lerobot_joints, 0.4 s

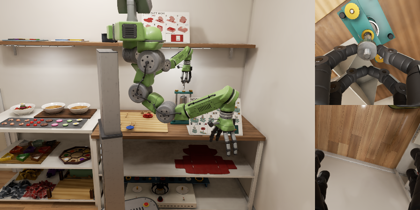R joints 37 -20 66 73 105 165 -23, 378 -422 1015, 0 0 -100, 0 100 0, 126, tips 18 -74 147, 18 74 147, -18 74 147, -18 -74 147. L joints 27 41 51 21 121 147 -47, 594 456 1146, 0 0 -100, 77 63 0, 24, tips 18 19 146, 18 -21 147, -18 -4 142, -18 7 142. Torso joints 818. Base. Camera -232 -1230 1522, 31 90 -30, 95 -32 1
{"right_j1.pos": 37.3, "right_j2.pos": -20.3, "right_j3.pos": 65.5, "right_j4.pos": 73.0, "right_j5.pos": 104.8, "right_j6.pos": 165.0, "right_j7.pos": -22.6, "right_grip.pos": 100, "right_thumb_x.pos": 18.4, "right_thumb_y.pos": -73.8, "right_thumb_z.pos": 146.7, "right_index_x.pos": 18.4, "right_index_y.pos": 73.7, "right_index_z.pos": 146.7, "right_middle_x.pos": -18.4, "right_middle_y.pos": 73.7, "right_middle_z.pos": 146.7, "right_ring_x.pos": -18.4, "right_ring_y.pos": -73.7, "right_ring_z.pos": 146.7, "left_j1.pos": 26.9, "left_j2.pos": 40.7, "left_j3.pos": 50.6, "left_j4.pos": 21.2, "left_j5.pos": 120.8, "left_j6.pos": 147.1, "left_j7.pos": -47.0, "left_grip.pos": 19, "left_thumb_x.pos": 18.3, "left_thumb_y.pos": 19.0, "left_thumb_z.pos": 146.4, "left_index_x.pos": 18.4, "left_index_y.pos": -20.7, "left_index_z.pos": 146.9, "left_middle_x.pos": -18.4, "left_middle_y.pos": -4.5, "left_middle_z.pos": 141.9, "left_ring_x.pos": -18.4, "left_ring_y.pos": 6.6, "left_ring_z.pos": 142.2, "t1.pos": 817.7, "forward.pos": 0.0, "left.pos": 0.0, "turn_left.pos": 0.0}

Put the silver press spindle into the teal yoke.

{"right_j1.pos": 37.4, "right_j2.pos": -20.4, "right_j3.pos": 65.6, "right_j4.pos": 73.1, "right_j5.pos": 104.8, "right_j6.pos": 165.0, "right_j7.pos": -22.6, "right_grip.pos": 100, "right_thumb_x.pos": 18.4, "right_thumb_y.pos": -73.8, "right_thumb_z.pos": 146.7, "right_index_x.pos": 18.4, "right_index_y.pos": 73.6, "right_index_z.pos": 146.7, "right_middle_x.pos": -18.4, "right_middle_y.pos": 73.6, "right_middle_z.pos": 146.7, "right_ring_x.pos": -18.4, "right_ring_y.pos": -73.6, "right_ring_z.pos": 146.7, "left_j1.pos": 26.8, "left_j2.pos": 40.3, "left_j3.pos": 48.4, "left_j4.pos": 22.5, "left_j5.pos": 121.6, "left_j6.pos": 145.4, "left_j7.pos": -45.7, "left_grip.pos": 7, "left_thumb_x.pos": 18.3, "left_thumb_y.pos": 0.2, "left_thumb_z.pos": 138.8, "left_index_x.pos": 18.4, "left_index_y.pos": 6.7, "left_index_z.pos": 135.4, "left_middle_x.pos": -18.4, "left_middle_y.pos": 7.4, "left_middle_z.pos": 136.0, "left_ring_x.pos": -18.4, "left_ring_y.pos": -5.7, "left_ring_z.pos": 136.3, "t1.pos": 817.8, "forward.pos": 0.1, "left.pos": -0.1, "turn_left.pos": 0.0}
